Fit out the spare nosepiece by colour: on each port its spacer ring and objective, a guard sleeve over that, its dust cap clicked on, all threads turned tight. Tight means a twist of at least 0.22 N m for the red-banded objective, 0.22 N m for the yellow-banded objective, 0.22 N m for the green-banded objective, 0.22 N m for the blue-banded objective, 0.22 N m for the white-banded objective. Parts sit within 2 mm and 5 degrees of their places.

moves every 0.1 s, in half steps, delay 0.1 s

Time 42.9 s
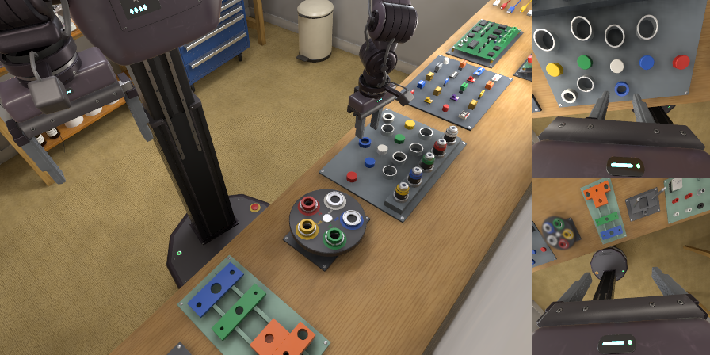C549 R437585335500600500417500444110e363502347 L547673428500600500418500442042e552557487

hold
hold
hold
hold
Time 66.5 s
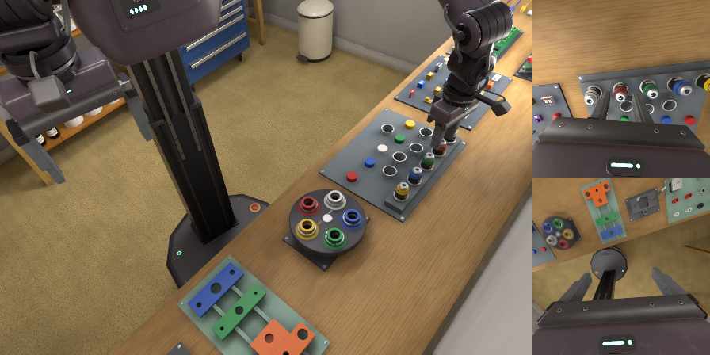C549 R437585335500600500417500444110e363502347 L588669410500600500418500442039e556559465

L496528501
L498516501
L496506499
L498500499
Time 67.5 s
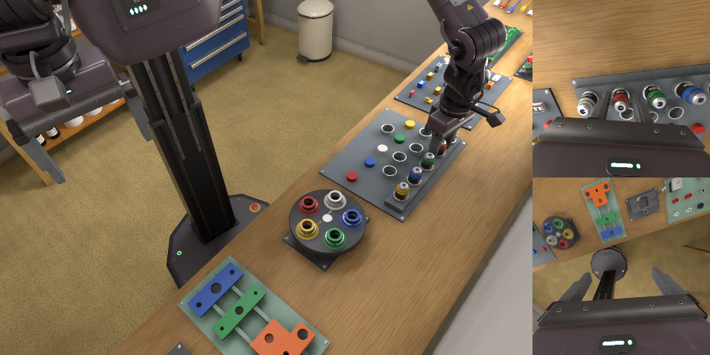C549 R437585335500600500417500444110e363502347 L588675410499600500418500442039e555562462

hold
hold
hold
L496486501
L496472501
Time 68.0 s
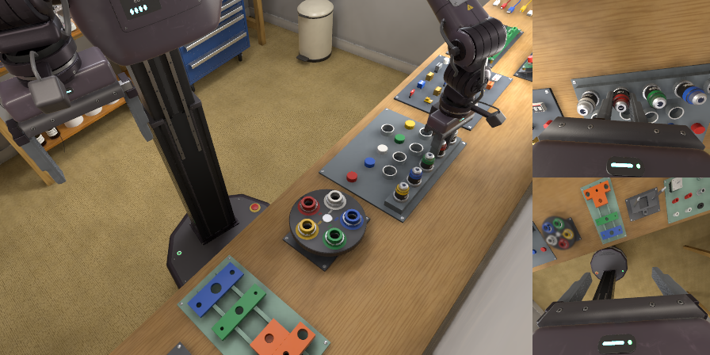C549 R437585335500600500417500444110e363502347 L588675410500600500418500442026e555562462

L492446498
L485424496
L468422487e502466517
L450436480
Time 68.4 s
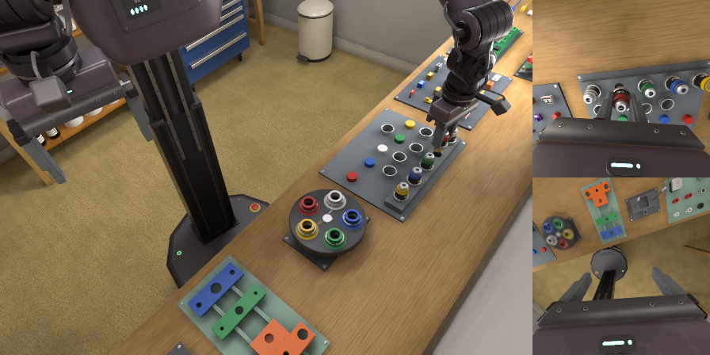C549 R437585335500600500417500444110e363502347 L587664409500600500418500442026e556558467

L429458470
L413480462500502500500
L404494457
L403498455
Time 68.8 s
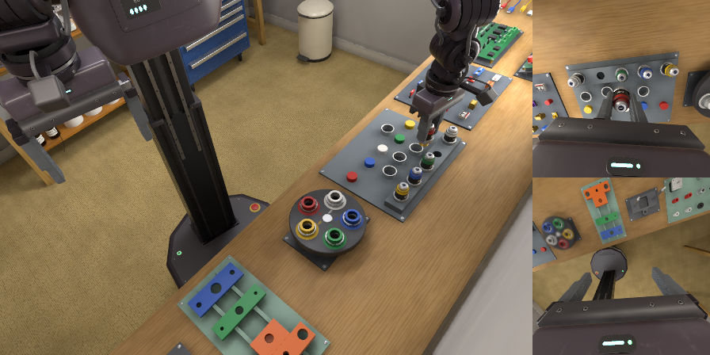C549 R437585335500600500417500445110e363502347 L572655403500600500418500443026e556554468

L402498457e501504457
L402496457e500504448
L402496457e498504446
L401498458e496508441
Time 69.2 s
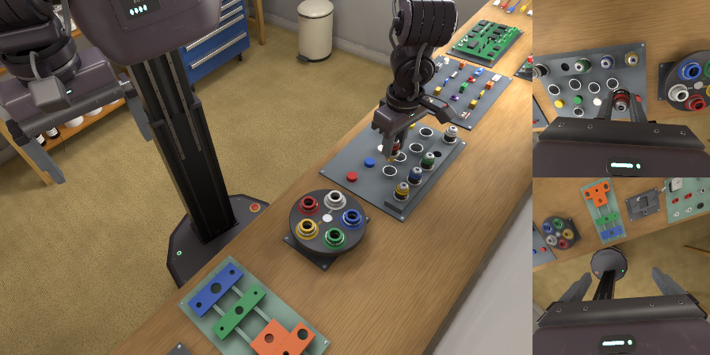C549 R437585335500600500417500444110e363502347 L551655393500600500418500443026e556555460

L402500457e491514433
L402498457e488512430
L407498460500502500500e483512427
L411496461e478512428
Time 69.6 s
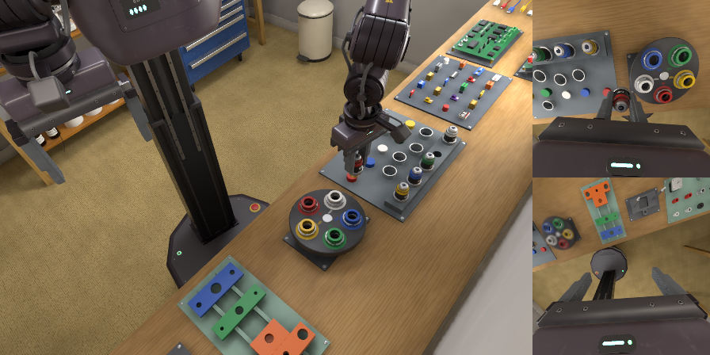C549 R437585335500600500417500444110e363502347 L529655383500600500418500443026e554557446

L420498466e477510433
L433500471e477508442
L448498477
L461496485
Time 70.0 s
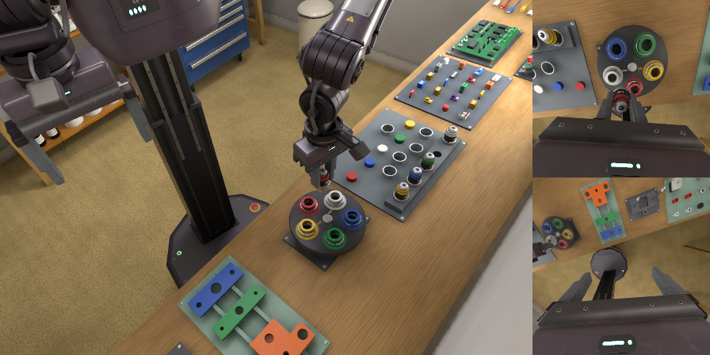C549 R436585334500600500417500444110e363502347 L512655375500600500417500444026e550560432

L475498491
L486500496
L494510500
L498520501
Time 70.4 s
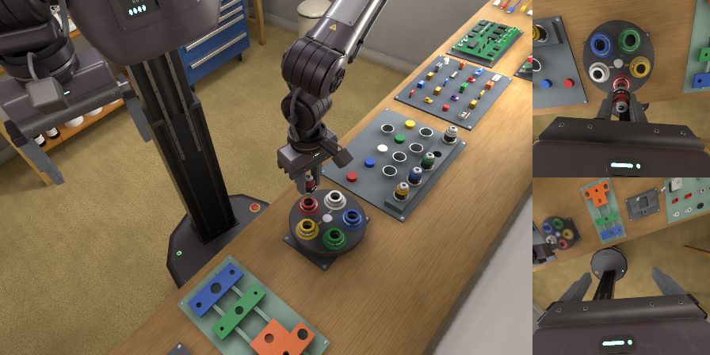C549 R436585334500600500417500444110e363502347 L505655372500600500417500444026e547561427

L499520502
L499512502
L501504502
hold
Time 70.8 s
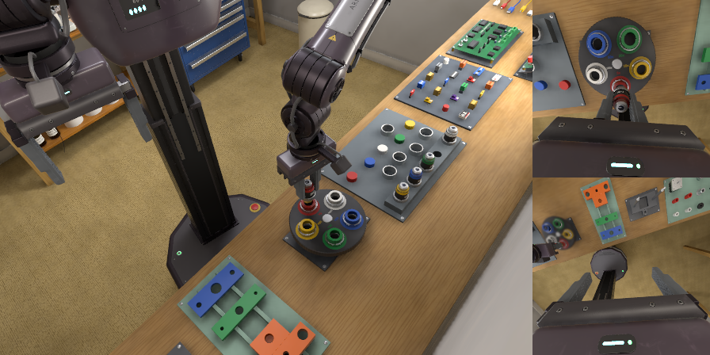C549 R437585334500600500417500444110e363502347 L505659372500600500417500444026e546563426

hold
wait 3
L501500504
hold
hold
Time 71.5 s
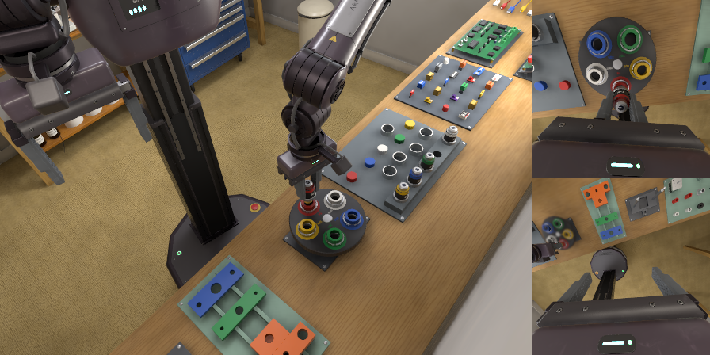C549 R436585334500600500417500444110e363502347 L505659372500600500417500444026e546563427

hold
L499500502
L499504502
L499506502
L499508502
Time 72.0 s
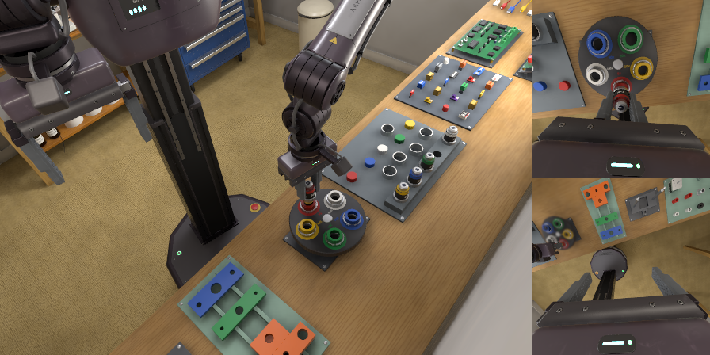C549 R436585334500600500417500444110e363502347 L506660372500600500417500444026e546563427

L499510502
L499510504
L499508504
L499508502
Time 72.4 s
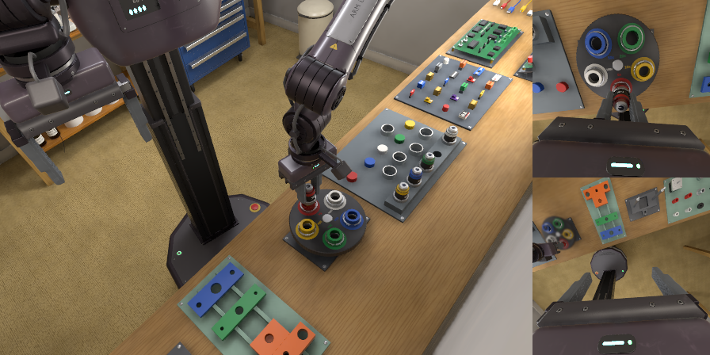C549 R436585334500600500417500444110e363502347 L506663372500600500417500444026e546565427

L499508502
L499506502
hold
hold
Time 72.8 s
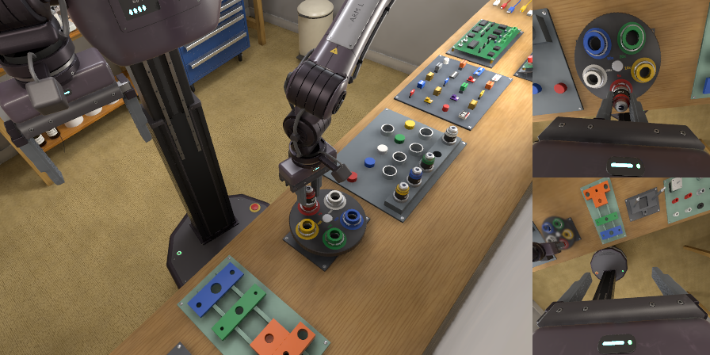C549 R436585334500600500417500444110e363502347 L506664372500600500417500444027e546566426

L499500502500532500500
L499500502500566500500e497480487
L499500502500588500500
L499502504500600500500
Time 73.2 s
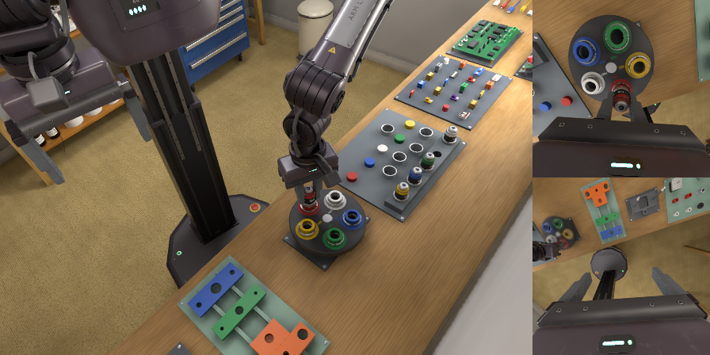C549 R436585335500600500417500444110e363502347 L506664372500600500403500474026e546564425

L499502504500604500500e495478486
L499502504500606500500
L499500504500606500500
L499500504500606500500e492472483
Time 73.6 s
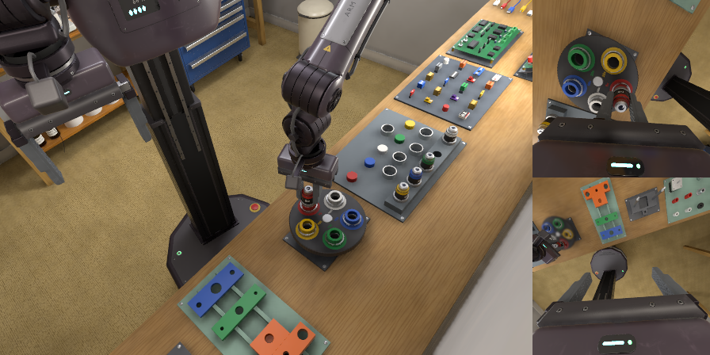C549 R436585334500600500417500444110e363502347 L505664372500600500414500552026e545558423

L499502504500606500500
L499502504500606500500
L499502504500606500500e491474481
L499502504500606500500e495484488
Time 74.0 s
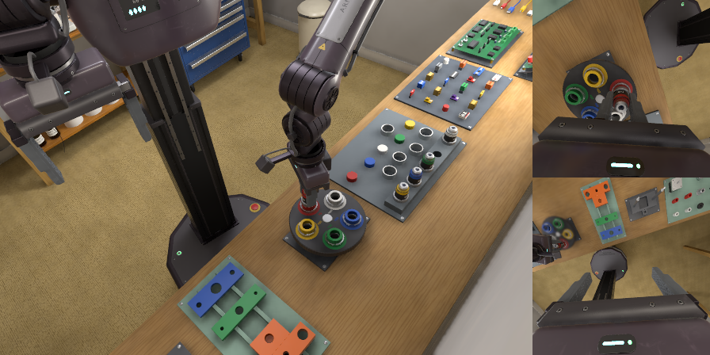C549 R436585334500600500417500444110e363502347 L505664372500600500479500598026e544553420

L499500504500606500500e497498495
L499500504500606500500e501504498
L499500504500606500500e499508498
L499502504500606500500e499504496
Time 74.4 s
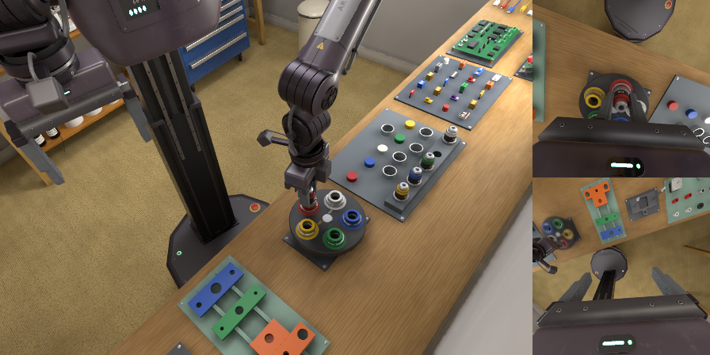C549 R437585334500600500417500444110e363502347 L505664372500600500557500582026e543550419

L499500502500606500500e499502496
L499500502500606500500e497500495
L499500502500606500500e501504498
L499500502500606500500e499504498
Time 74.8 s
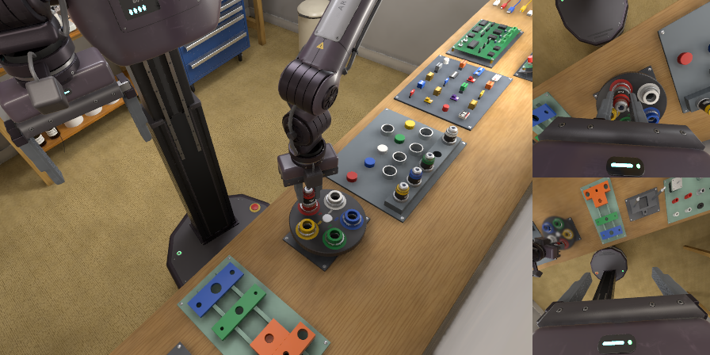C549 R436585334500600500417500444110e363502347 L506664372500600500599500514026e543550419

L499500502500606500500e499504496
L499500502500606500500e497498495
L499500502500606500500e497500495
L499500502500606500500e499506498
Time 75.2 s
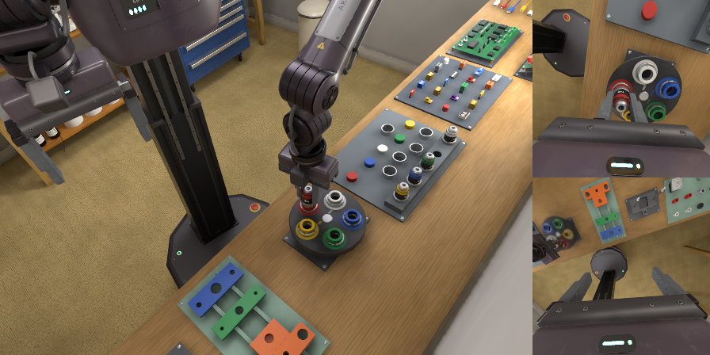C549 R436585334500600500417500444110e363502347 L506664372500600500578500438026e543550419

L499500502500606500500e499504498
L499500502500606500500e499506496
L499500502500606500500
L498502501500600500510
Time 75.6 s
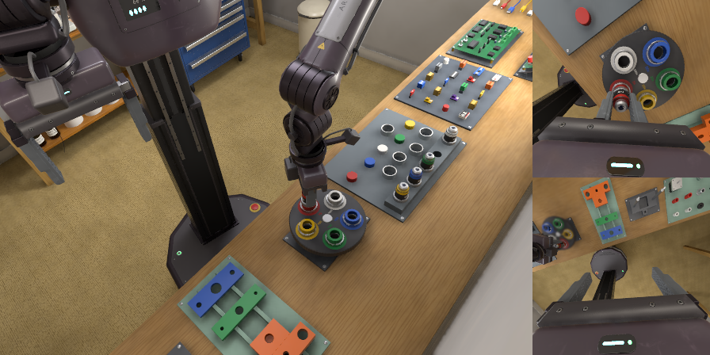C549 R436585334500600500417500444110e363502347 L506664372500600500508500400026e543550419

L499502502500572500500
L499502504500540500500
L499500502500518500500
hold
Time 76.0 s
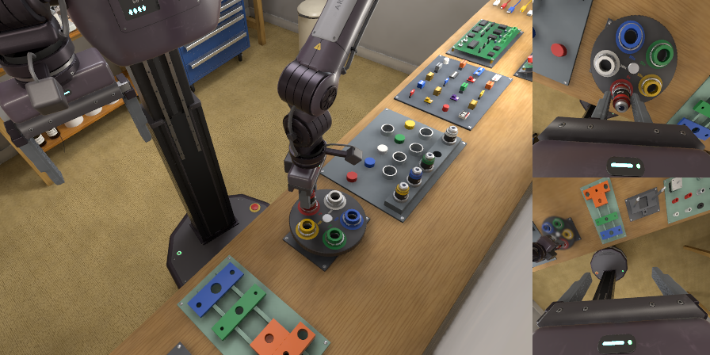C549 R436585334500600500417500444110e363502347 L506665372500600500462500408036e541547417

hold
hold
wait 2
L499498502500468500500
L499498502500432500500
